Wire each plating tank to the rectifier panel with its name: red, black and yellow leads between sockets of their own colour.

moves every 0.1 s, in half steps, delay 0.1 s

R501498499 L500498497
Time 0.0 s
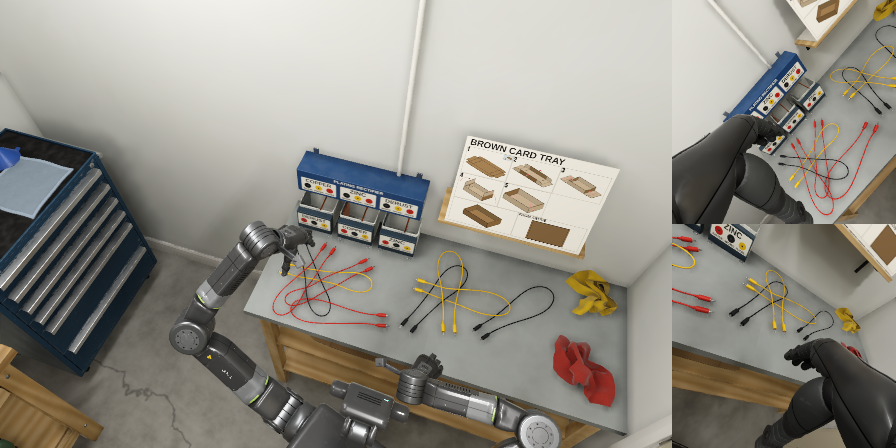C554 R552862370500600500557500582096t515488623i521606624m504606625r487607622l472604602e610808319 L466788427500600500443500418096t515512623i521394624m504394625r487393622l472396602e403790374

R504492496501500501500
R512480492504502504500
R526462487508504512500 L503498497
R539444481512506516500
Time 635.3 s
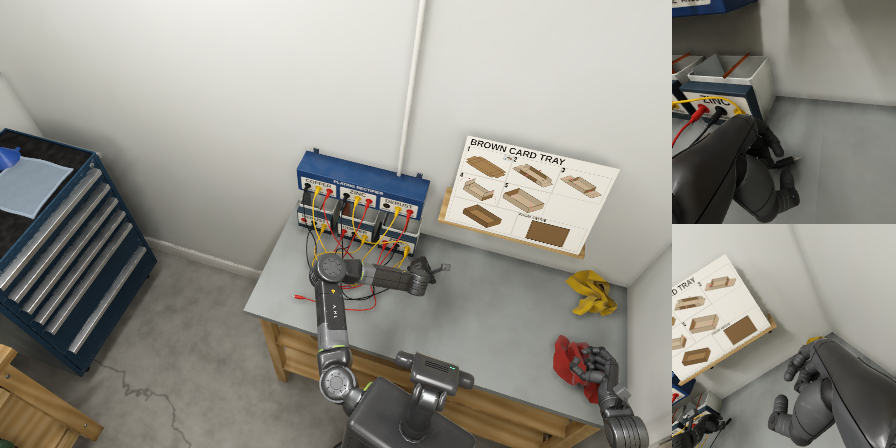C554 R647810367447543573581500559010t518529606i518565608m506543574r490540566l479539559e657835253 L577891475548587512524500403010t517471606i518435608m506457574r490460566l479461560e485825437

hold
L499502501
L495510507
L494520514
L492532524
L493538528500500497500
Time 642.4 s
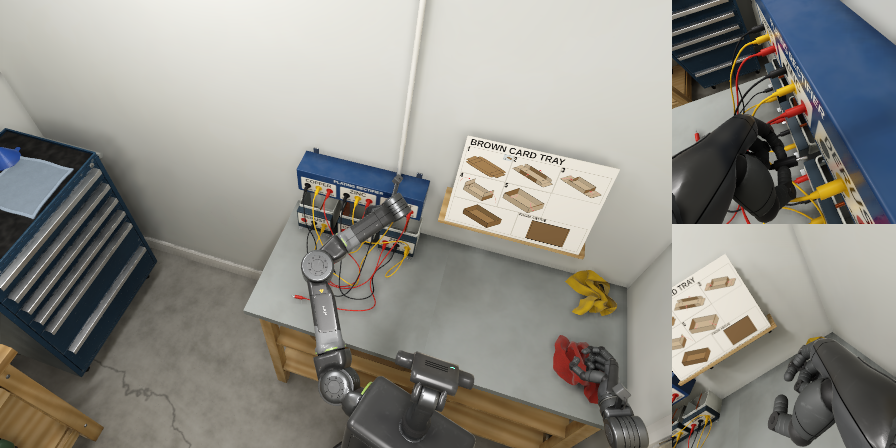C554 R647810367447543573581500559010t518529606i518565608m506543574r490540566l479539559e657835253 L531847503535589529592473471000t517464605i520443608m506455563r490457555l478458551e478811432

Lt503493497i500507496m500500499
Lt502494498
hold
Li501507496
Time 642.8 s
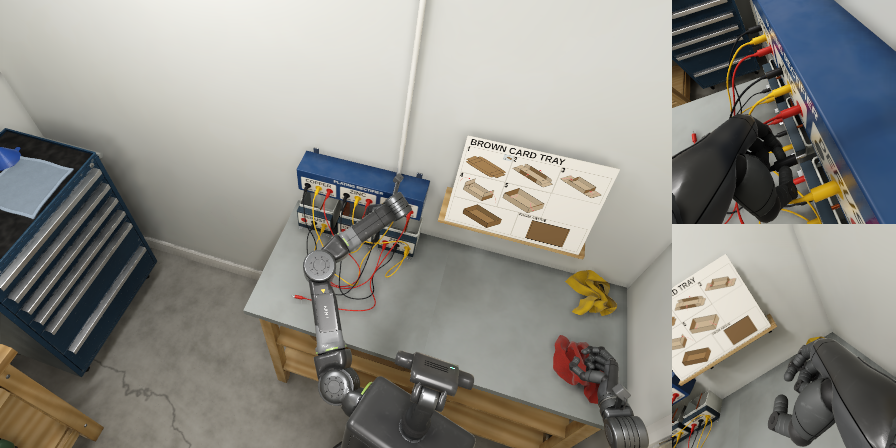C554 R647810367447543573581500559010t518529606i518565608m506543574r490540566l479539559e657835253 L532847504535589530592473471001t518465606i518443608m506455562r490457555l478458551e479811432

hold
L499498501
L500498506497504500500
L502498511497506500500
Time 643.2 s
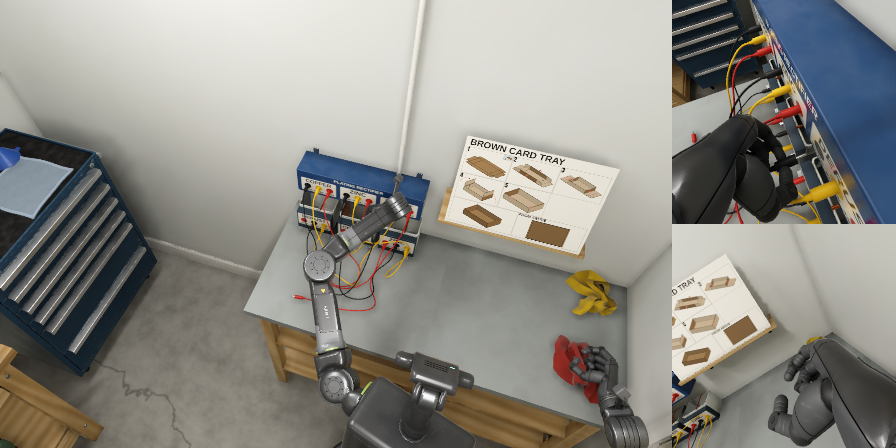C554 R647810367447543573581500559010t518529606i518565608m506543574r490540566l479539559e657835253 L532847505535589530592473471002t518465606i518443608m506455562r490457555l478458551e479812432

L502498514497506500500
L502498514
L504496513
L504496510
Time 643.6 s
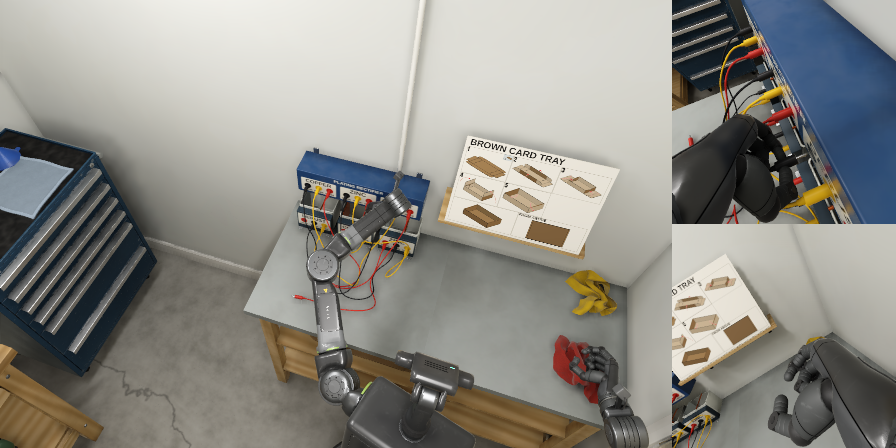C554 R647810367447543573581500559010t518529606i518565608m506543574r490540566l479539559e657835253 L532847507536589527591472469002t518466606i518443608m506455562r490457555l478458551e482812433

L502496509
L501496507
hold
Lt502492496m500500501
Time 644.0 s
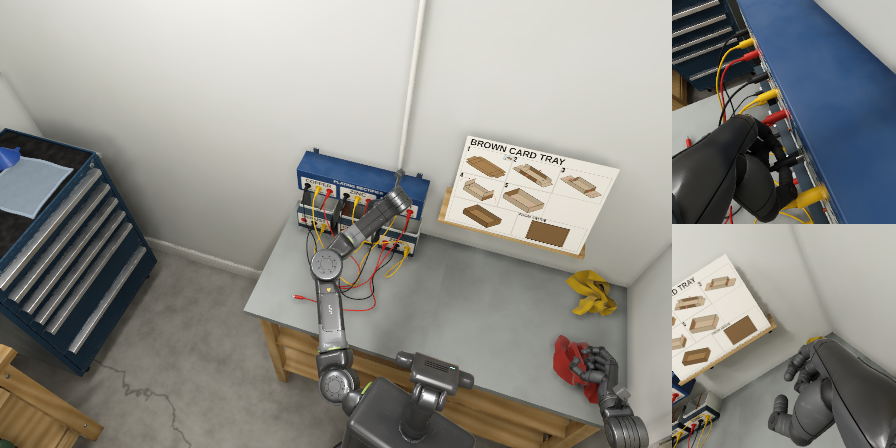C554 R647810367447543573581500559010t518529606i518565608m506543574r490540566l479539559e657835253 L533847509536589527591472469002t518465606i518443608m506455562r490457555l478458551e484812433

Lt502490495i502509495
Lt502488494i502511494
Lt502485492i503514491
L499496501t503479488i504519487r500500501
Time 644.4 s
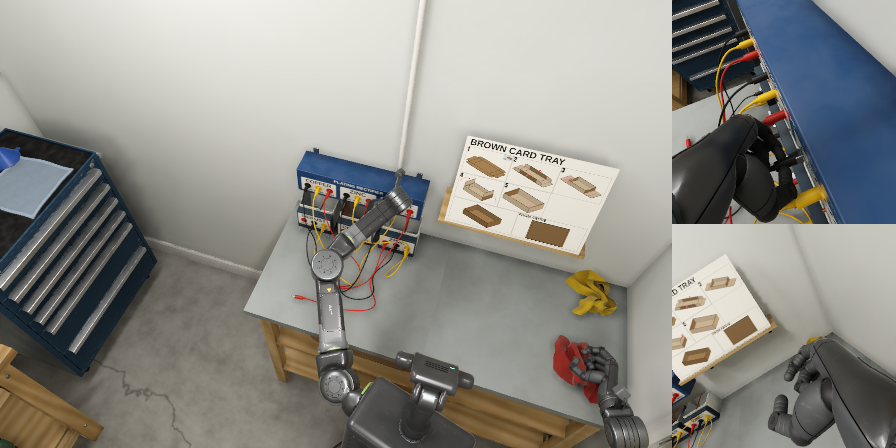C554 R647810367447543573581500559010t518529606i518565608m506543574r490540566l479539559e657835253 L533847509536589527591472469001t518465605i518443608m506455563r490457555l478458551e485812433

Lt504478486i505521485
L501494501i505522485
L503494506
L504496510r500500499
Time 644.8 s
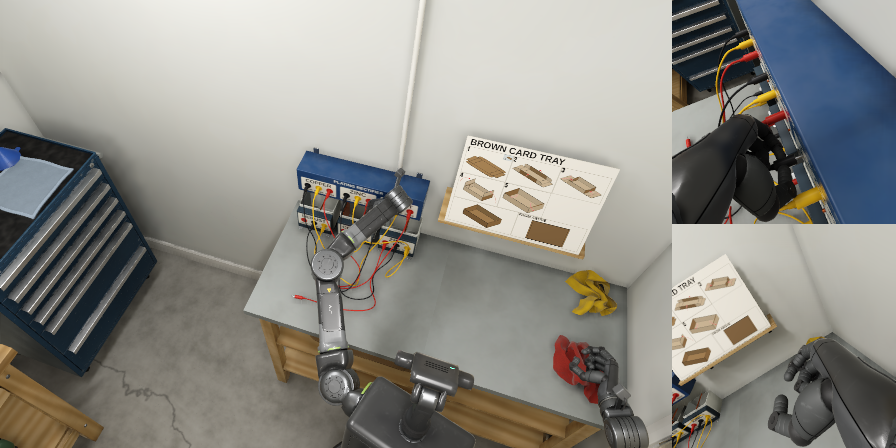C554 R647810367447543573581500559010t518529606i518565608m506543574r490540566l479539559e657835253 L533846509536589527591473469000t518464605i519443607m506455563r490457556l478458551e485812433

L504498513
L503496516500500500500
L505498520
L507498523
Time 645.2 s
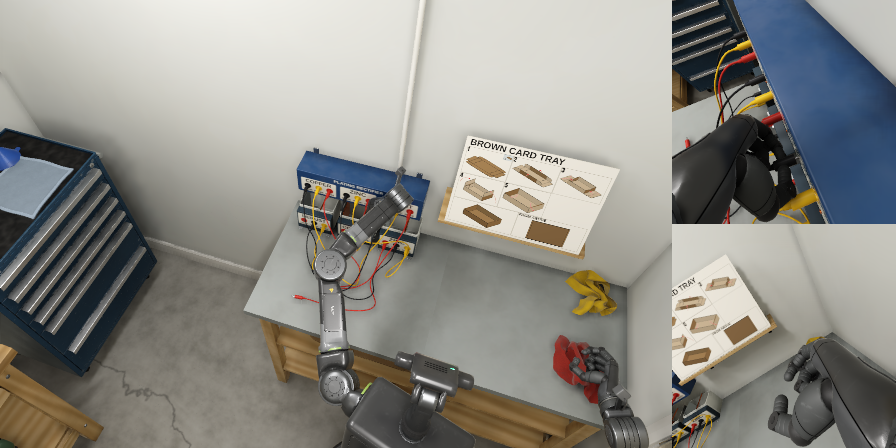C554 R647809367447543573581500559010t518529606i518565608m506543574r490540566l479539559e657835253 L534846511536589526591473469000t517464605i518443608m506455563r490457556l478458551e487812434

L507500523
L506498522t504479486i505522484
L504500523
hold
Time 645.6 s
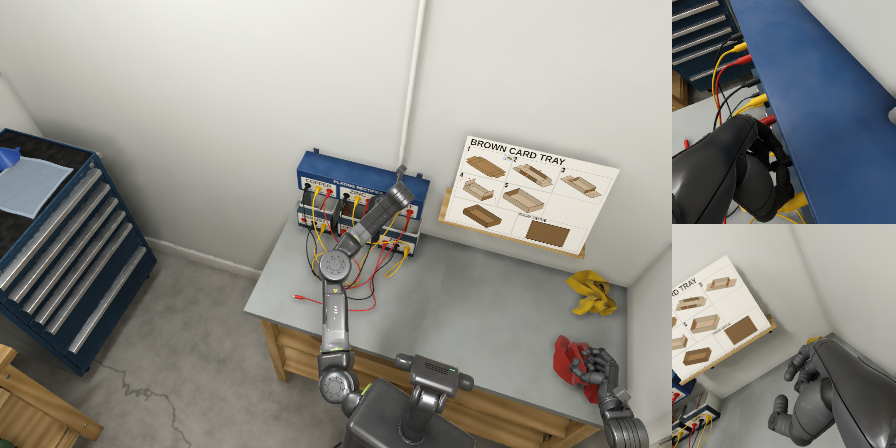C554 R647809366447543573581500559010t518529606i518565608m506543574r490540566l479539559e657835253 L535846512536590527591473469000t515463605i518443608m506455563r490457556l478458551e491812434

hold
hold
L501500510
L500500506
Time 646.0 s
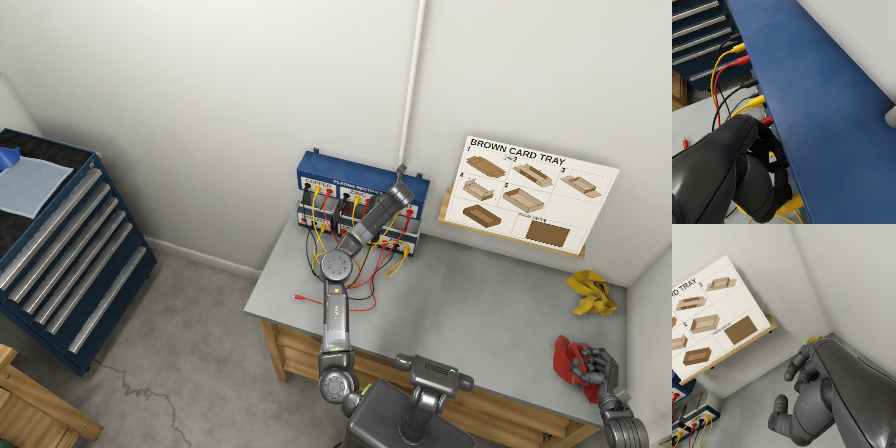C554 R647809366447543573581500559010t518529606i518565608m506543574r490540566l479539559e657835253 L535846513536589527591473469000t513463604i518443608m506455563r490457556l478458551e492813434

L499500501
L499500499
L499500499
hold
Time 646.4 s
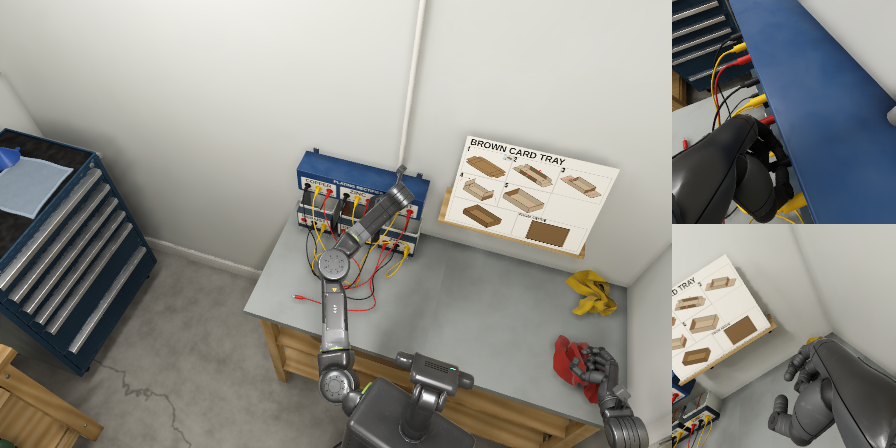C554 R647810367447543573581500559010t518529606i518565608m506543574r490540566l479539559e657835253 L535846513536589527591473469000t515463604i519443608m506455563r490457556l478458551e490812434

hold
Lt504483491i504517489
Lt501494497i501507497
Lt500501500i501500500
Lt500501500i500499500
Lt501502500i500499499
Lt501503500i500499499
Lt501506500i499495499m500501502r500501502l500501501
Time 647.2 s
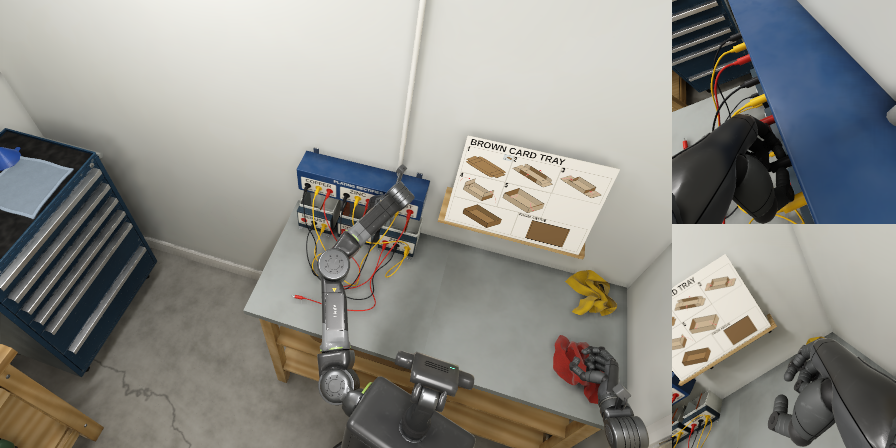C554 R647810367447543573581500559010t518529606i518565608m506543574r490540566l479539559e657835253 L535846513536589527591473469003t515466605i518440608m506455563r490457556l478458551e489812434

Lt502507502i499494500m500501505
Lt502505502m500500506r500502506l501502505
Lt502503502i500498500m500500506r500501504l501501504
L496498498m500500506l501501506
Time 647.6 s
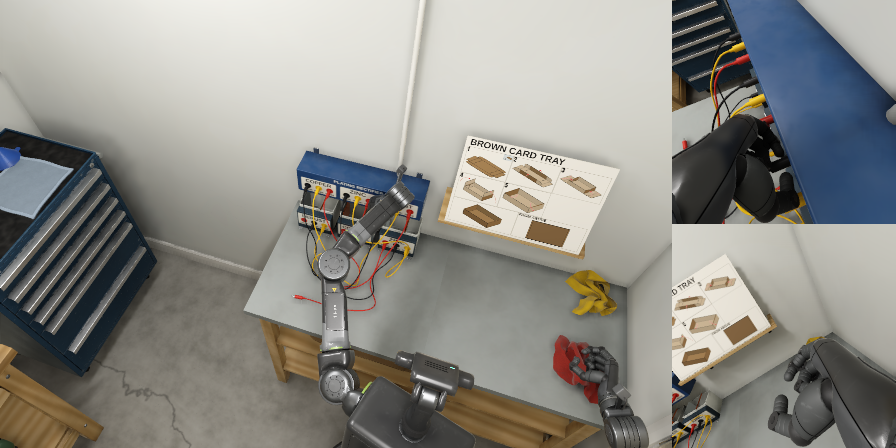C554 R647810367447543573581500559010t518529606i518565608m506543574r490540566l479539559e657835253 L535846513536589526591473469012t517472606i518435608m506455568r490459560l478460554e489812434

L493492495m500501505r500500502l500501504
L490484492r500500502l500501504
L487474485t500498500r500500502l500500502e485482492
L483468475i500501500m500500501r500500502
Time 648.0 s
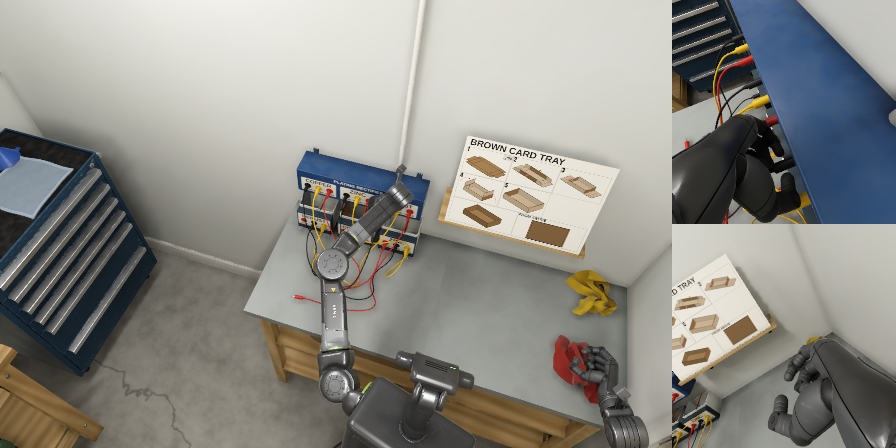C554 R647810367447543573581500559010t518529606i518565608m506543574r490540566l479539559e657835253 L534844512536589526591473469012t518473607i518435608m506456574r490459563l478461559e488812434

L477468451r500500502
L474476429r500500502
L472480412
L473480404e426494478
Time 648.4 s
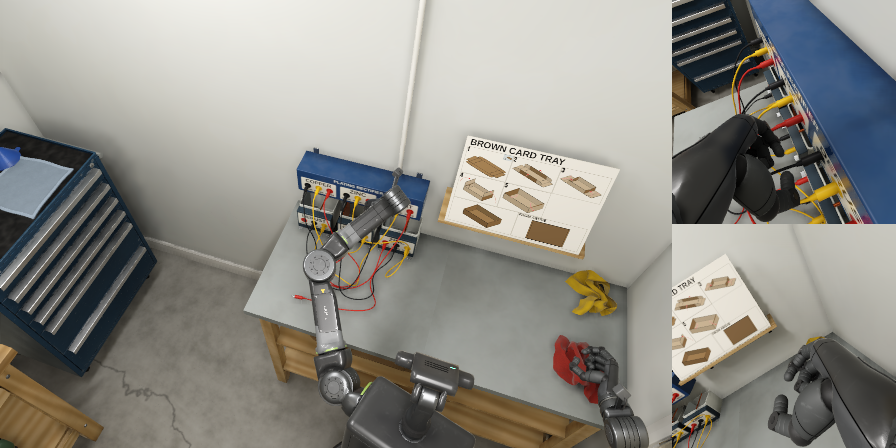C554 R647810367447543573581500559010t518529606i518565608m506543574r490540566l479539559e657835253 L530839502536589527591473469010t518471607i518436608m506457574r490459565l478461559e480809431

L474482408e436492477
L477486421
L483490442
L489492461
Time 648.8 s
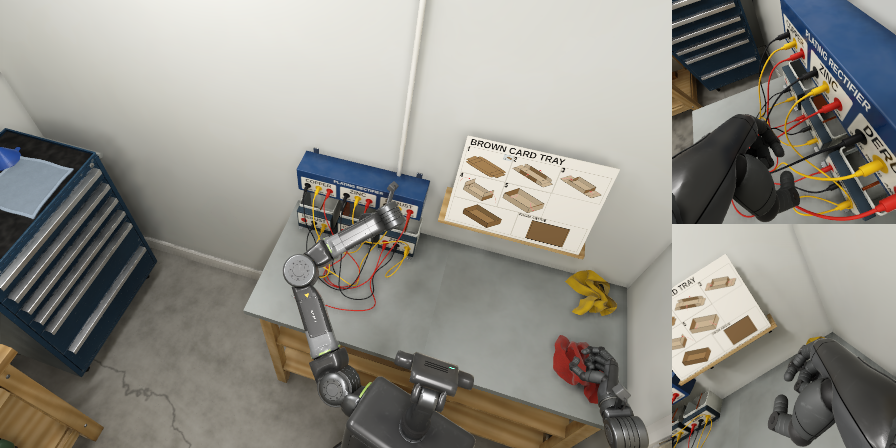C554 R647810367447543573581500559010t518529606i518565608m506543574r490540566l479539559e657835253 L525837485536589527591473469010t518471607i518436608m506457574r490459565l478461559e467808427

L495496480
L498496491
L499498499
hold
hold
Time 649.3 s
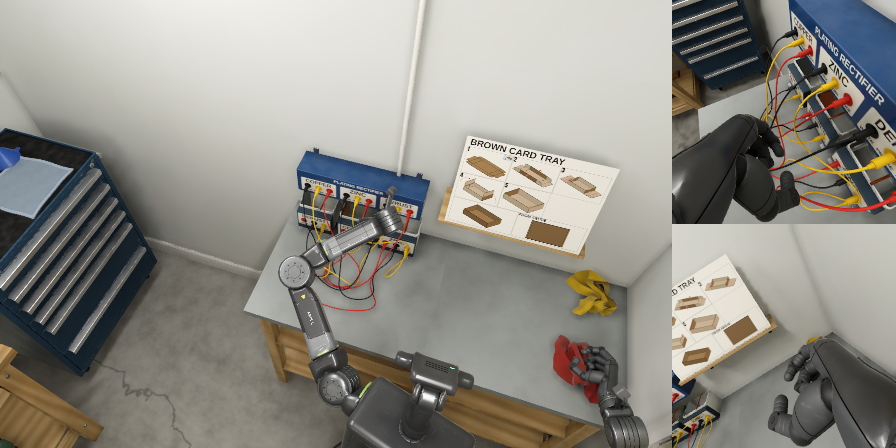C554 R647810367447543573581500559010t518529606i518565608m506543574r490540566l479539559e657835253 L524836482536589527591473469010t518471607i518436608m506457574r490459565l478461559e464808426

L500494494503506500500
L504490486508512500500
L506482473514522498500
L508478464519530497500
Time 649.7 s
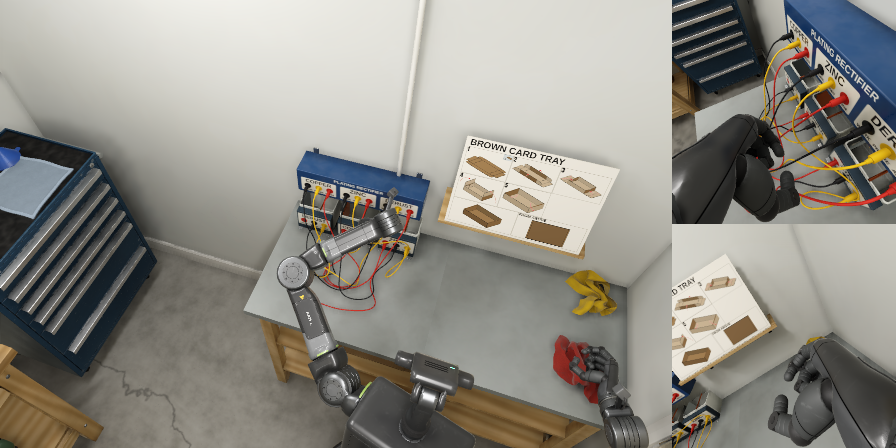C554 R647810367447543573581500559010t518529606i518565608m506543574r490540566l479539559e657835253 L525835480537589528589474463010t518471607i518436608m506457574r490459565l478461559e463808426

L508472455523540496500
L510468448527546494500
L510466445527550492500
L513464445528550489500
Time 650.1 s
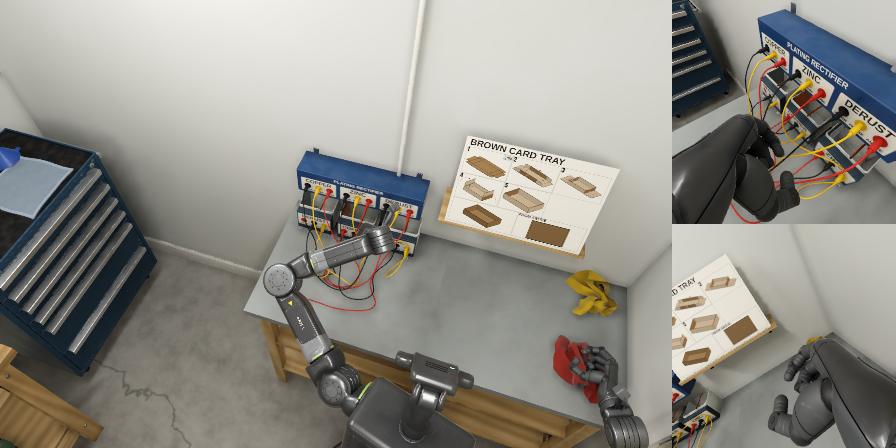C554 R647810367447543573581500559010t518529606i518565608m506543574r490540566l479539559e657835253 L527830472548582530575479437010t518471607i518436608m506457574r490459565l478461559e454811422

L511466447526550484500
L513468445525550483500
L513468448522552480500
L513468448520552480500
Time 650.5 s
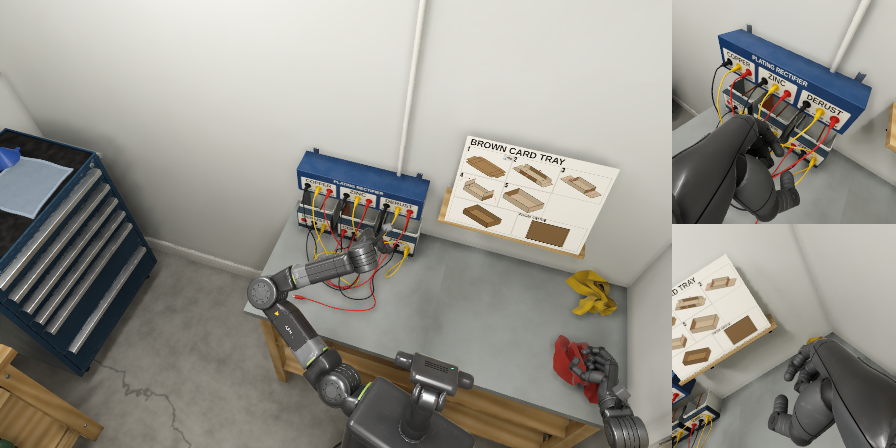C554 R647810367447543573581500559010t518529606i518565608m506543574r490540566l479539559e657835253 L531823461565572524547487413010t518471607i518436608m506457574r490459565l478461559e442819417

L513466451517552477500
L514468450515552475500
L515468451514552474500
L514470453511550474500
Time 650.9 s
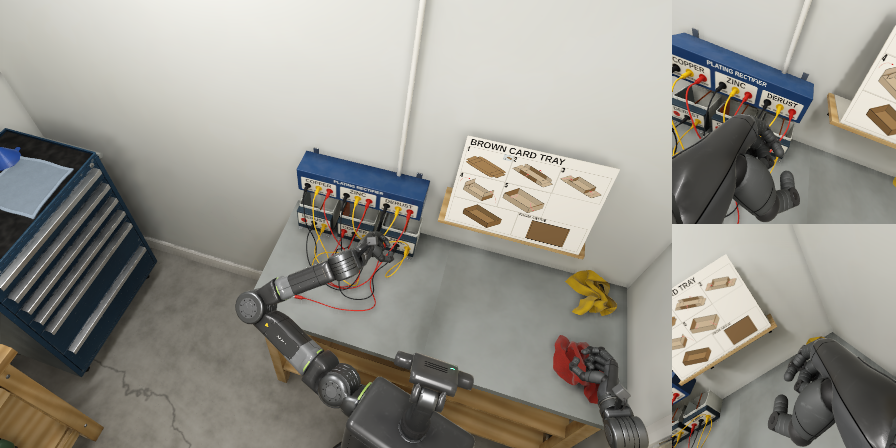C554 R647809367447543573581500559010t518529606i518565608m506543574r490540566l479539559e657835253 L534816450581559506513493401010t518471607i518436608m506457574r490459565l478461559e434828411

L511470458509546474500
L509476465504540478500
L509482474502530485500
L505488482502520490500
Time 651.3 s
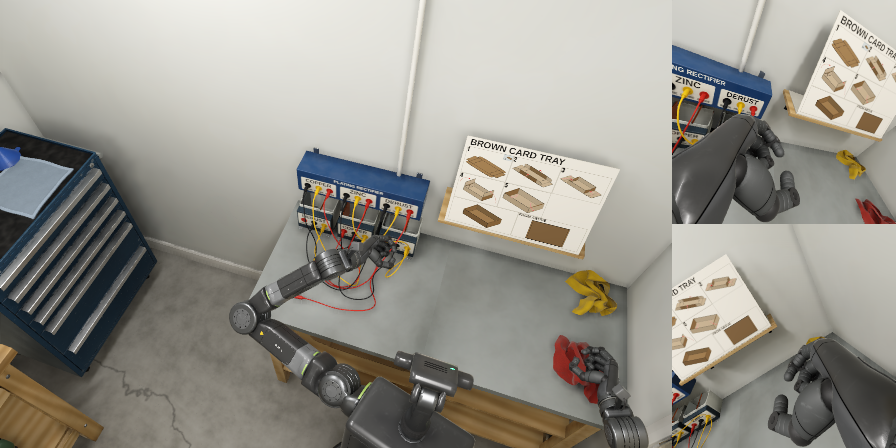C554 R647809367447543573581500559010t518529606i518565608m506543574r490540566l479539559e657835253 L536811441588545484483499402010t518471607i518436608m506457574r490459565l478461559e429835406

L503494492500510494500
hold
hold
hold
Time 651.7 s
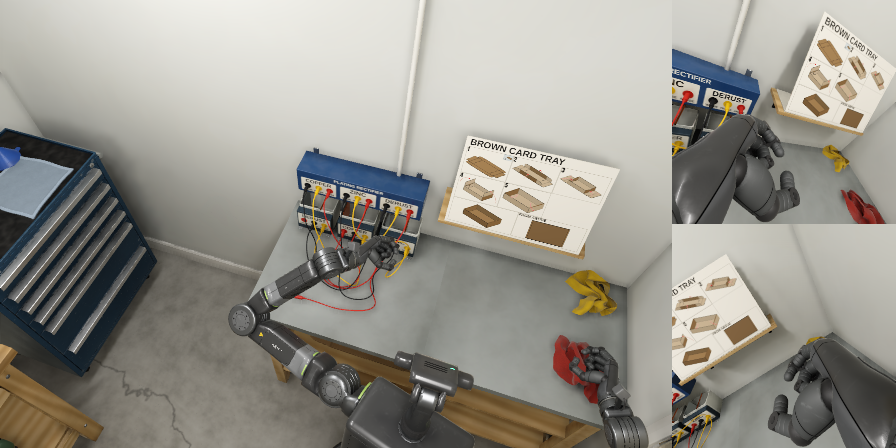C554 R647809367447543573581500559010t518529606i518565608m506543574r490540566l479539559e657835253 L537809439588542478476500403010t518471607i518436608m506457574r490459565l478461559e428836405

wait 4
B499502501
B498508505
L500500500 B495517511
B492526518
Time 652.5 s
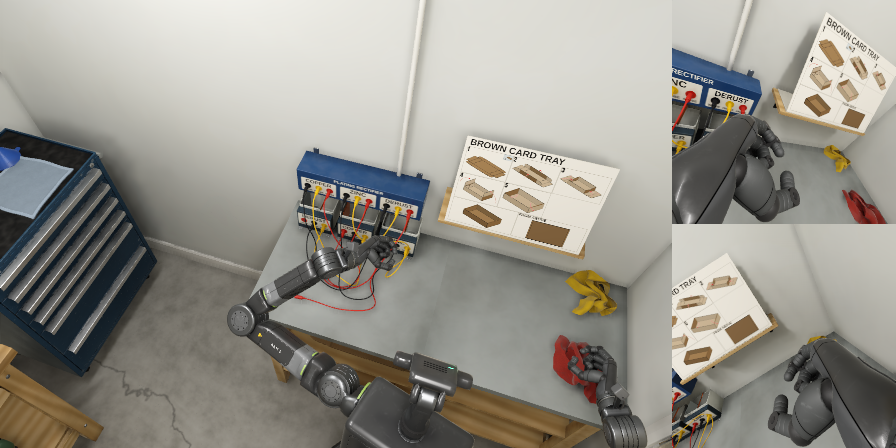C554 R645810368446542573580500560010t518529606i518565608m506543574r490540566l479539559e656835254 L535809440588543479477500403010t518471607i518436608m506457574r490459565l478461559e426836405

B489534523
L491498502 B487542528
B485548532
B482554537
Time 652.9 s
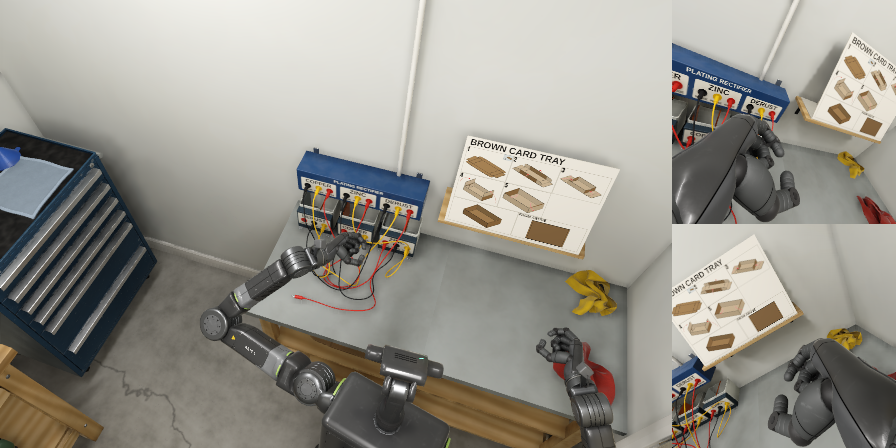C554 R625810381441543568576500565010t518529606i518565608m506543574r490540566l479539559e647835266 L510810444589542486484500401010t518471607i518436608m506457574r490459565l478461559e407836402

B480560541
B479564544
B478566545
B477568546
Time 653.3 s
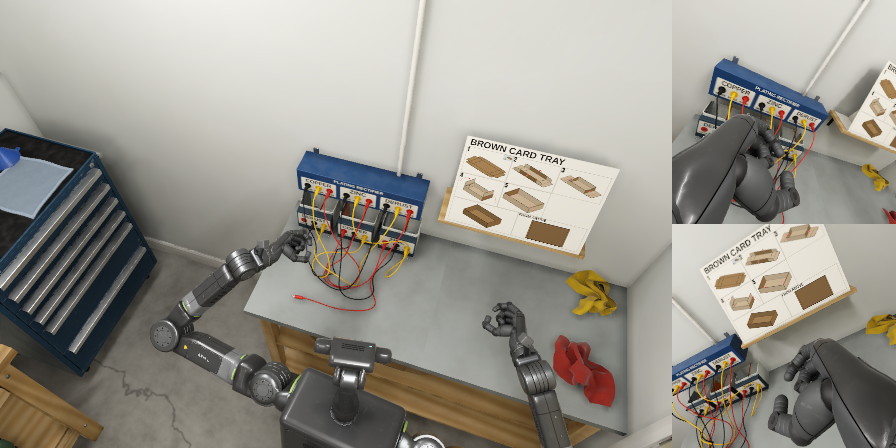C554 R590810398433543561567500574010t518529606i518565608m506543574r490540566l479539559e626835286 L468810447590542497496500400010t518471607i518436608m506457574r490459565l478461559e373836393

B477568546
B478566546
B478566546
B479562543
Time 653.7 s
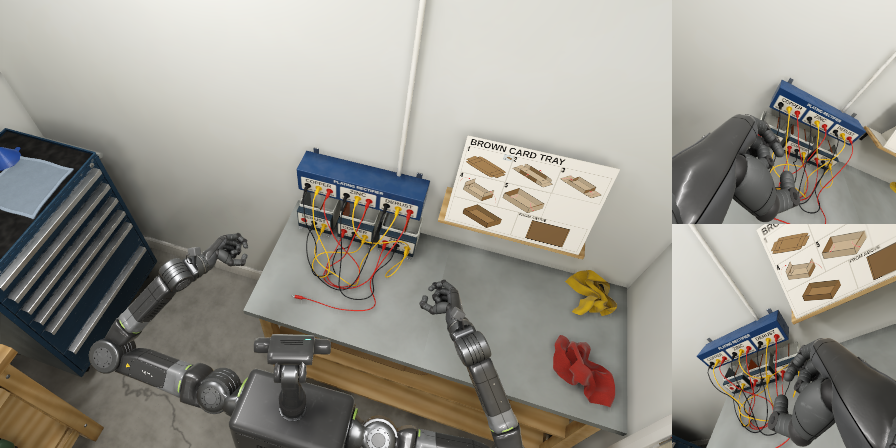C554 R548809413425543551556500583010t518529606i518565608m506543574r490540566l479539559e600835306 L421810444590542509510500401010t518471607i518436608m506457574r490459565l478461559e334836378

B480559540
B483553536
B485547531
B488539526
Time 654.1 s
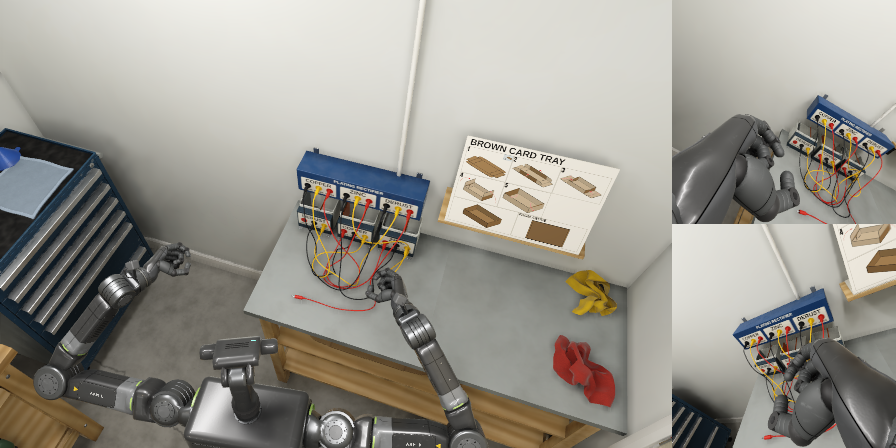C554 R512809420420543542547500588010t518529606i518565608m506543574r490540566l479539559e575835321 L382810437589542519521500402010t518471607i518436608m506457574r490459565l478461559e303836360

B490532522
B493523516
B495515510
hold
